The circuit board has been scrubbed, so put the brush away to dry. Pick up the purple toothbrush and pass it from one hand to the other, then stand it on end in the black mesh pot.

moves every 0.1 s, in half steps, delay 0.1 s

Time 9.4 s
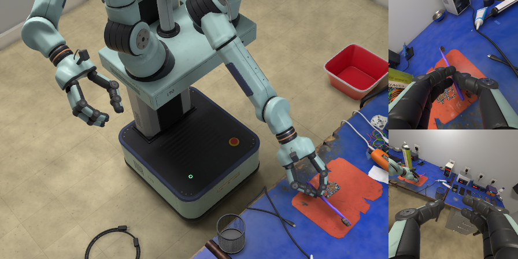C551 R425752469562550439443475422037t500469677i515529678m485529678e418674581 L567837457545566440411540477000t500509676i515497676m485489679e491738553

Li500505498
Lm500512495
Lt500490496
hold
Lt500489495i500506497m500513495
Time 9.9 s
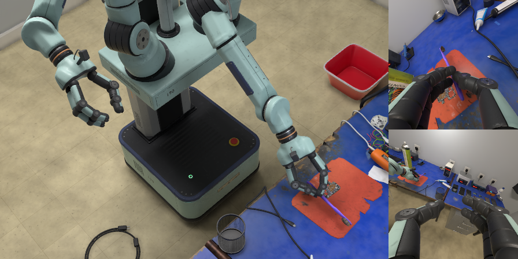C551 R425752469562550439443475422037t500469677i515529678m485529678e418674581 L567837457545566440411540477000t500509676i515497677m485489679e491737553

hold
hold
R522508498506502495500 L500484502t500488494m500514494
R546516495511502491500 L498468504500502498500
R571526491519504486500 L497454506501508494500
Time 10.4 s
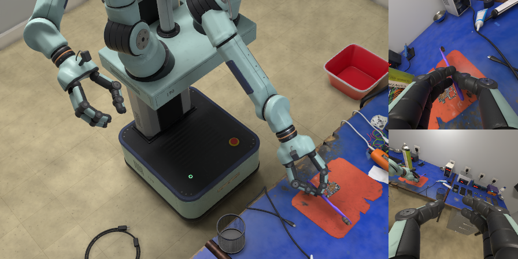C551 R428753469562550440442478422037t500469677i515529678m485529678e418674581 L567834457545566439411540477000t500509676i515497676m485489679e491736554

R589532489526506481500 L495452511505514487500
R605538487536508476500 L491452515508524479500e468476517
R615540486541510472500 L490456519509530471500e449492515
R619540484547512471500 L488462521511534467500e435512513
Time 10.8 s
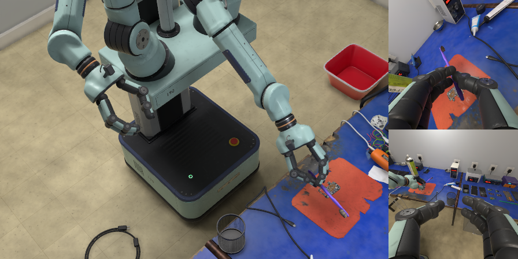C551 R448760467567553448437504422037t500469677i515529678m485529678e419674576 L566825459544563436414551491000t500508676i515497676m485489679e487730557

R619540484551514471500 L488468521511536465500e429528511
R619538484556516472500 L490470523511536465500e429538509
R617538484556516474500 L490472523511534465500e435540509
R607534485554516478500 L490476521509530467500e442544506
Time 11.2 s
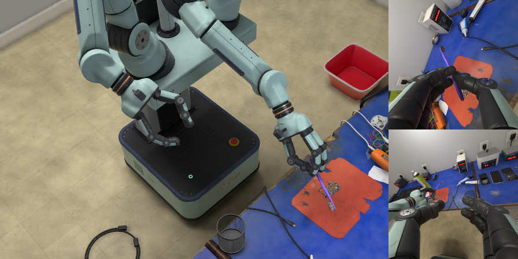C551 R473769464574556462435544439037t500469677i515529678m485529678e415674562 L563817464542558430431570516000t500508676i515497676m485489679e473734560

R597530486550516481500 L490480517507528469500e450544505
R589528487545514485500 L492480517505526471500e460542504
R579526490541512488500 L492482517503522474500
R573524489537512490500 L493486515504518478500
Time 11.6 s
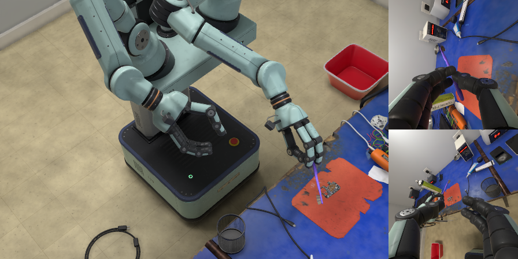C551 R493776462578558475437570466037t500469677i515529678m485529678e405679542 L561813468539553424453582532000t500508676i515497676m485489679e463742561

R571524491537512490500 L493486513504518478500
R571524489537512490500 L493486515504518479500
R571526489537512492500 L493486515504518479500
R573528491536512494500 L493486515504516479500
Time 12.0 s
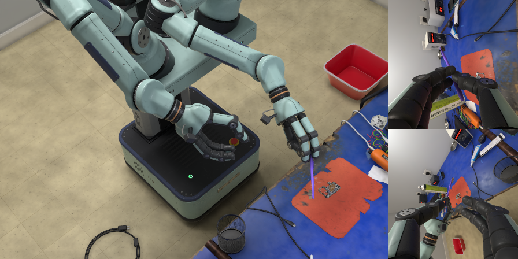C551 R508781460580558485440580492037t500469677i515529678m485529678e398689522 L559810471537549421471587540000t500508676i515497676m485489679e457749562

R580532492538512494500e530546421 L493486515504516478500e484514506
R585536489540512494500e536554418 L491482515502518478500e491498507
R583538490536510496500e545554425 L492482517502516478500e495486507
R580538492528510499500e552544440 L494482517504516479500e497480508
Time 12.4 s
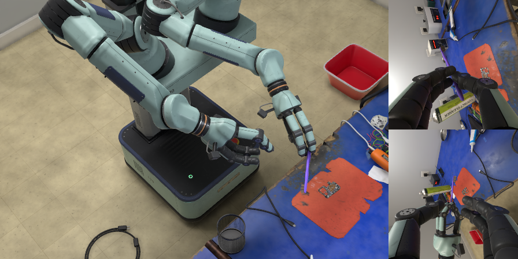C551 R525788458581558495444580520037t500469677i515529678m485529678e404699505 L557806474534545418491589545000t500508676i515497676m485489679e454752563

R568532495518508500500 L493480515502514482500e499476508
R554528499508504499500 L493482515502512484500e497480508
R538524498 L493484511501508488500e499486506
R526518497 L495486509501506492500e496494504
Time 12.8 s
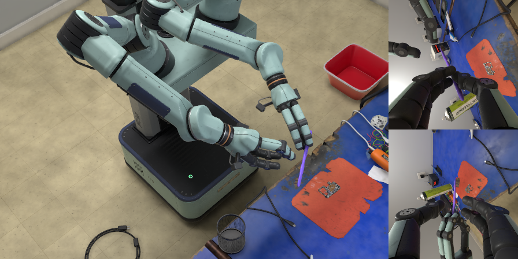C551 R539795457581558499445577531037t500469677i515529678m485529678e415708495 L556802477532542415507588547000t500508676i515497676m485489679e453748565

R516510498500500500500 L496492504
hold
hold
R500500502
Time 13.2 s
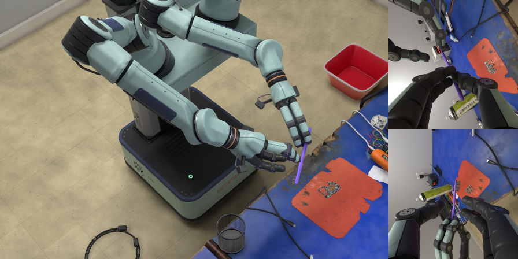C551 R542797457581558499445577531037t500469677i515529678m485529678e418710492 L555801478532542415510588547000t500508676i515497676m485489679e453747566

hold
R502502502t500502500i500498500m500498500
R510506499500502500500t500505500i500495500m500495500
R520514500t500505500i500495500m500495500
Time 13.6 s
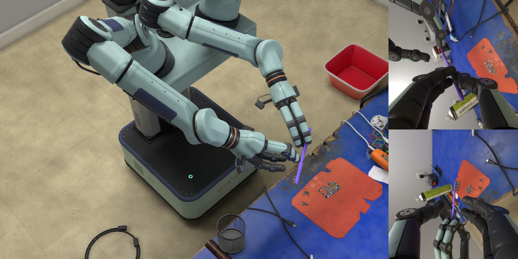C551 R542797457581558499445577531035t500470677i515528678m485528678e418710492 L555801478532542415510588547000t500508676i515497676m485489679e453747566

R526522499502502500500t500501500i500499500m500499500
R526524499t500504499i500497499m500497499
R522520498502502500500t500502500i500499500m500498500
R520516500t500503499i500498499m500498499
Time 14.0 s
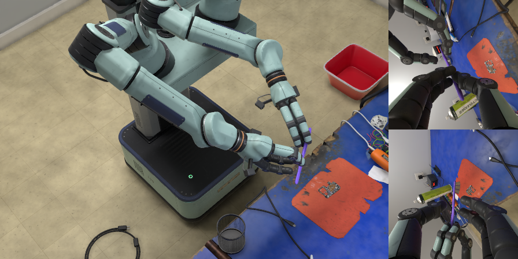C551 R547802457581558499445577533026t500475676i515524678m485524678e421714489 L555801478532542415510588547000t500508676i515497676m485489679e453747566

R516512500t500507498i500494499m500494499
R512510501t500502500i500498500m500498500
R508504499t500502501i500497501m500497501
Rt500502501i500497501m500497501
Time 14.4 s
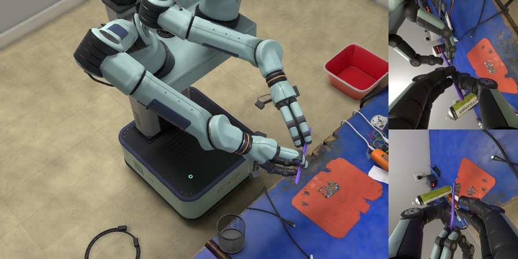C551 R550804457581558499445577533019t500479676i515521677m485520677e424716487 L555801478532542415510588547000t500508676i515497676m485489679e453747566

Rt500503501
Rt500504500i500495500m500495500
Rt500504500i500495500m500495500
Rt500505500i500495500m500495500
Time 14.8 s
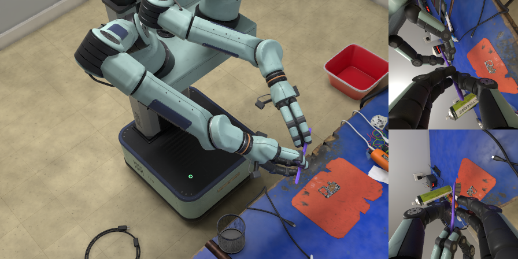C551 R551804457581558499445577533011t500483676i515516678m485516678e425716487 L555801478532542415510588547000t500508676i515497676m485489679e453747566

Rt500504500i500495500m500495500
Rt500505500i500495500m500498500
Rt500499500i500498500m500500499
Rt500505498i500496498m500495498
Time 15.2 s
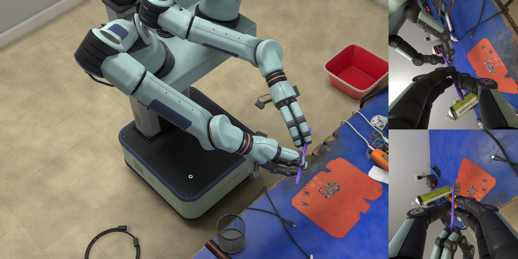C551 R551804457581558499445577533004t500486677i515512679m485513679e425716487 L555801478532542415510588547000t500508676i515497676m485489679e453747566

Rt500510495i500492496m500491496
Rt500515493i500490495m500489495
Ri500491496m500489496
Rt500513494
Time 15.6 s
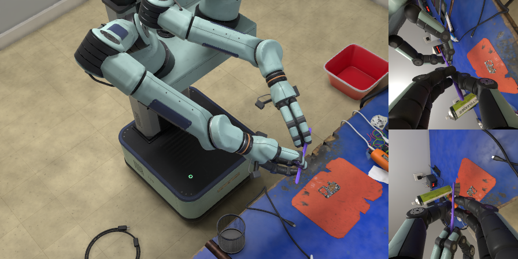C551 R551804457581558499445577533001t500487676i515511678m485512678e425716487 L555801478532542415510588547000t500508676i515497676m485489679e453747566

hold
Rm500490496
hold
L500500502t500494498i500503499m500507497
Lt500501500i500501500m500501500
L500498502i500499500m500499500
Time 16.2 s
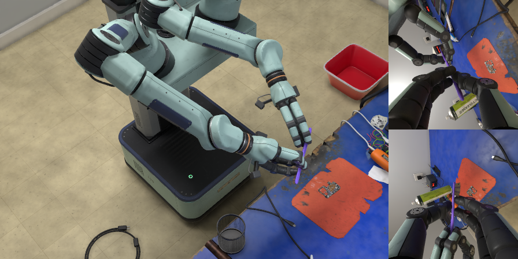C551 R551804457581558499445577533001t500487676i515511678m485512678e425716487 L555801478532542415510588547000t500509676i515497677m485488679e453747565

hold
Lt500500499i500499500m500499500
Lt500501500i500498500
L489492511t500505500i500494500m500496499
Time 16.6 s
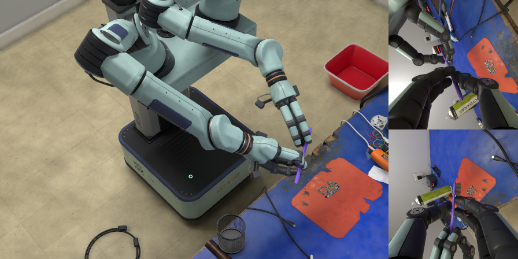C551 R551804457581558499445577533001t500488676i515511678m485512678e425716487 L555801478532542415510588547000t500510676i515496677m485486680e453746566

L471480527t500511500i500488500m500492498
R492492497498500500500 L461470550502500500500t500513500i500485501m500491498
R477478486 L463470572506500501500t500512501i500485502m500490500
R463468476484496500500 L476476581508500503500t500511500i500486501m500490500
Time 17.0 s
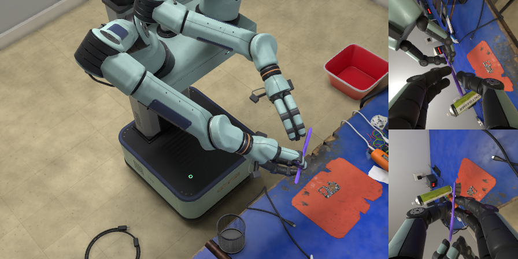C551 R550804457581558498445577533001t500488676i515511678m485512678e424716487 L550797483532542415510588547015t500520676i515485677m485480678e447743571

R454466464464488500500 L490484575510500503500t500511500i500487500m500490500
R447470457448484501500 L496490561510500503500m500493500
R447472453440480504500 L497492547508500503500i500494500
R447474455435480509500 L495494531
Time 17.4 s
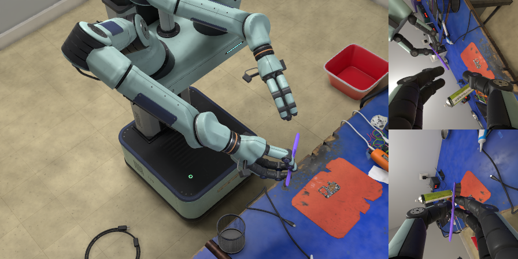C551 R541797449582557491444582511001t500488676i515511678m485512678e415713490 L546794499531548418508585553042t500534676i515470678m485469678e444733579

R449476455435480511500
R451478455435482513500
R453482454435482515500
R456482458436482519500
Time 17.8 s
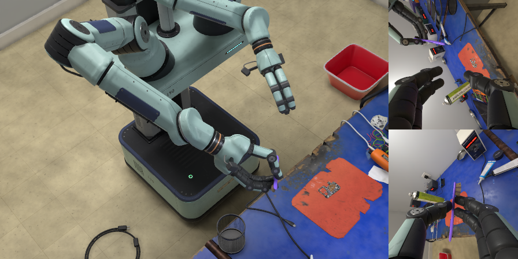C551 R530792439580555476440572464001t500488676i515511678m485512678e405712493 L546793503531550419508584554045t500535676i515467678m485467678e443730582

R456484460436484523500
R458488460440486524500
R462492464444486526500
R467496469450488525500
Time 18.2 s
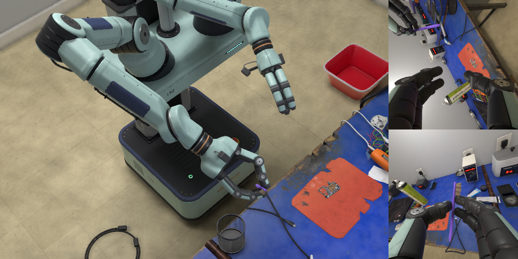C551 R520789430576552460438537431001t500488676i515511678m485512678e401709496 L546793503531550419508584554045t500535676i515467678m485467678e443730582

R473498475456490523500
R480500480464492522500
R484504483472494519500
R489506489479496514500
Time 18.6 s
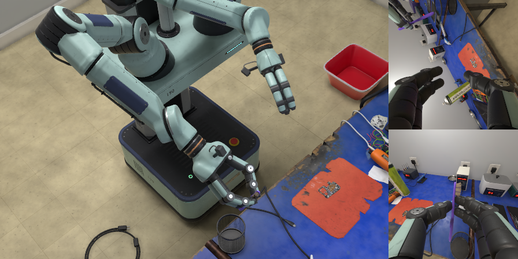C551 R514788424571549450441502419001t500488676i515511678m485512678e402706499 L546793503531550419508584554045t500535676i515467678m485467678e443730582

R491510493489498507500
R496508496494500503500
R498504498498500502500
hold
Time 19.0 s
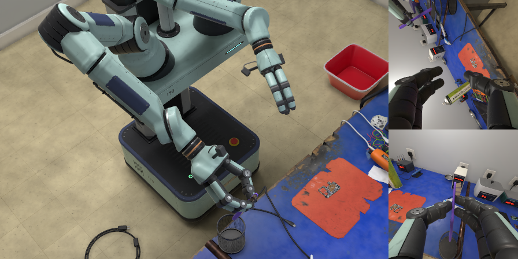C551 R512790422569548446443489418001t500488676i515511678m485512678e403706499 L546793503531550419508584554045t500535676i515467678m485467678e443730582

hold
hold
R494516503498500498500
R488532505495500494500e482526480
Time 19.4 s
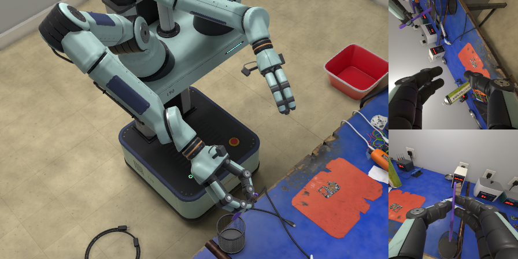C551 R512790422569549446444489418001t500488676i515511678m485512678e404705499 L546793503531550419508584554045t500535676i515467678m485467678e443730582

R481546510491500489500
R478550516486500483500
R476554523482498480500t500511496i500490496
R476554524482498480500
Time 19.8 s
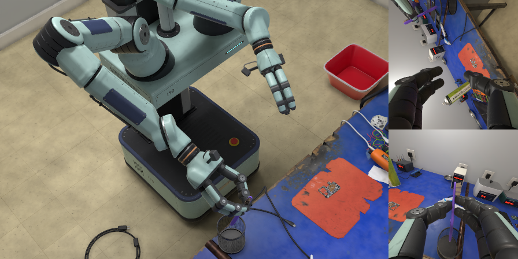C551 R509798424571541443443488419001t500488676i515511678m485512678e397714494 L546793503530550419508584554045t500535676i515467678m485467678e443730581

R480554524484500482500
R486550522486500483500
R492546519489500487500
R495540515491500491500
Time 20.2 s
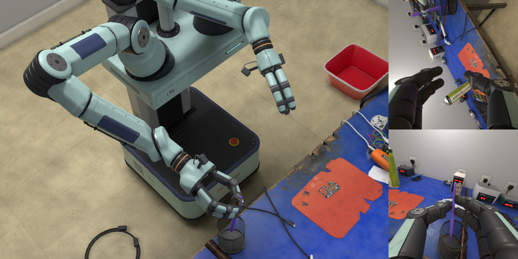C551 R505809428576524440441486420001t500488676i515511678m485512678e387733485 L546793503530550419508584554045t500535676i515467678m485467678e443730581

R499536514495498492500
R499532510498498496500
R501528506498500498500
R503520506
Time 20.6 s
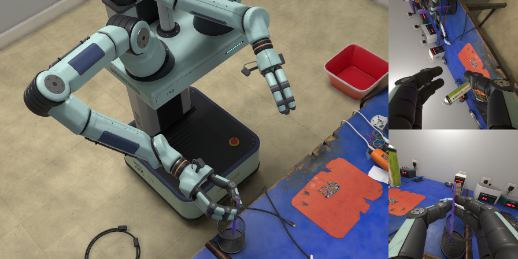C551 R504816431577518439441486420001t500488676i515511678m485512678e384746482 L546793503530550419508584554045t500535676i515467678m485467678e443730581

R504514504
R502510502
hold
hold
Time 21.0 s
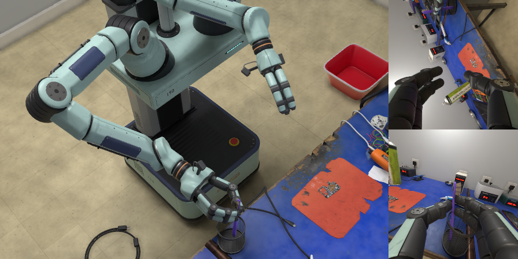C551 R505820432577517439441485421001t500488676i515511678m485512678e384750481 L546793503531550419508584554045t500535676i515467678m485467678e443730581

hold
R500504500
R500508500t500509496i500492497m500492497
Rt500503499i500497499m500497499
R498508500t500499500i500501500m500501500
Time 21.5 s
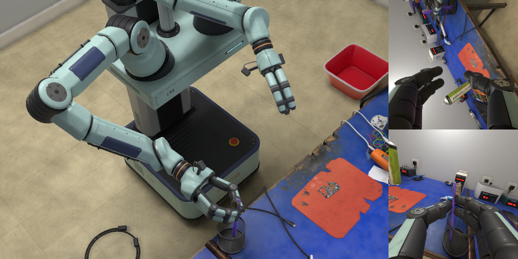C551 R505820432578517439441485421001t500488676i515511678m485512678e384751480 L546793503531550419508584554045t500535676i515467678m485467678e443730581

hold
Rt500499500i500501500
Ri500501500m500501500 L500498502
Rt500497500i500503500m500503500 Le504490504
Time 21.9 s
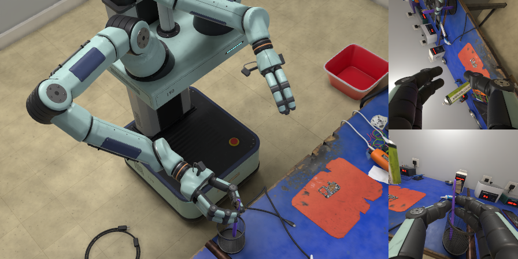C551 R505821432577517439441485421005t500486676i515513678m485514678e384751480 L546793503531550419508584554045t500535676i515467678m485467678e443730581

Rt500493500i500507500m500507500
Rt500490500i500510500m500509500
Rt500489500i500511500m500511500
R498500502t500489500i500511500m500511500
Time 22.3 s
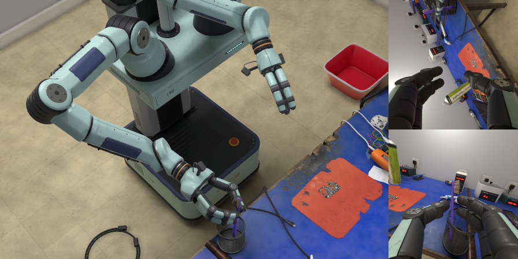C551 R505821432577517439441485421018t500479677i515519678m485520678e384751480 L546793503531550419508584554045t500535676i515467678m485467678e444729582

R483494514t500489500i500511500m500511500
R467484527t500491500i500510500m500509500
R450464539505500506500i500506500
R444446544509500511500e456408559
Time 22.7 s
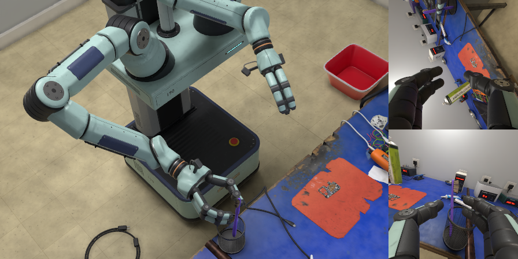C551 R501820435577517439441485421044t500466677i515532678m485533678e381749482 L546793503531550419508584554045t500535676i515467678m485467678e444729582

R452440539514500519500e463392572
R463448530518500522500e485384574
R470452525521498524500e506376578
R472450525521498526500e517378585 L502500500
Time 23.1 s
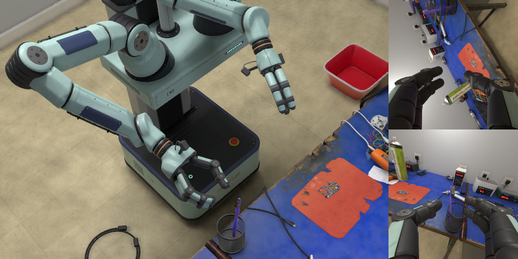C551 R491809442574532441442486420049t500463677i515535678m485535678e374727496 L546793503531550419508584554045t500535676i515467678m485467678e444729582

R470448525521500526500e524384594
R472454525516500520500e525406586
R478464520512500515500e521432568
R485478512507500509500e512460541
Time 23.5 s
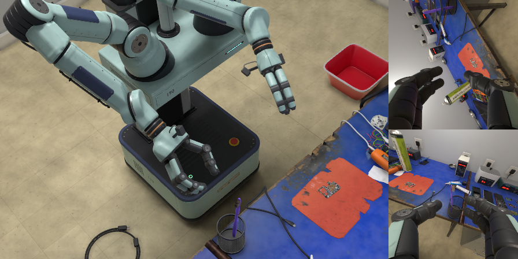C551 R484799448567552447445487418049t500463677i515535678m485535678e378704514 L546793503531550419508584554045t500535676i515467678m485467678e444729582

Re506484518
hold
hold
hold
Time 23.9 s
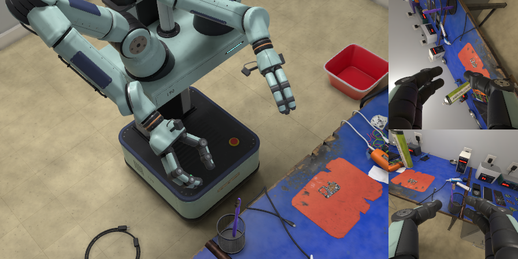C551 R482797450565556449445488417049t500463677i515535678m485535678e380699520 L546793503531550419508584554045t500535676i515467678m485467678e444729582

hold
hold
hold
hold
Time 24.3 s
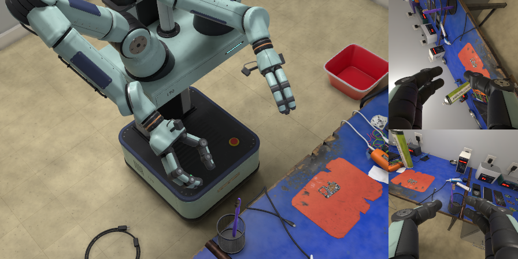C551 R482797450565556449445487417049t500463677i515535678m485535678e380699520 L546793503531550419508584554045t500535676i515467678m485467678e444729582

hold
hold
hold
hold
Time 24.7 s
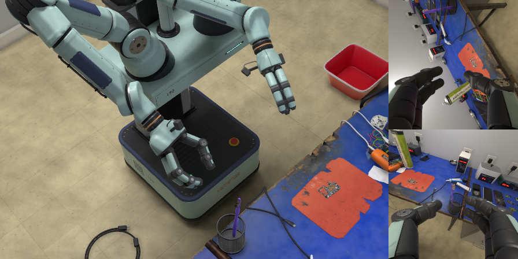C551 R482797450565556449445487417049t500463677i515535678m485535678e380699520 L546793503531550419508584554045t500535676i515467678m485467678e444729582

done
